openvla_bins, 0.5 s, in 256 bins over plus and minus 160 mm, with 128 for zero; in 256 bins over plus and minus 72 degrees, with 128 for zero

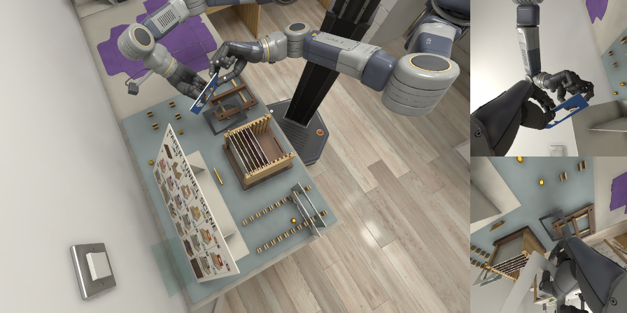R -85 -165 668, 83 55 11, -5 -12 99, 12, tips 18 27 107, 18 64 108, 6 45 64, -10 42 58, -22 41 52. L -50 -210 599, -59 81 8, 81 58 10, 0, tips 16 -40 123, 24 -51 125, 7 -51 124, -10 -40 61, -21 -40 55. Base. Camera 813, -1 -33 -94

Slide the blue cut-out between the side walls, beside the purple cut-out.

125 127 127 128 128 128 33 128 125 130 127 133 130 128 128 128 128 128 128 128 128 128 128 128 128 128 128 128 0 128 128 128 128 128 128 128 128 128 128 127 125 128 127 126 128 128 128
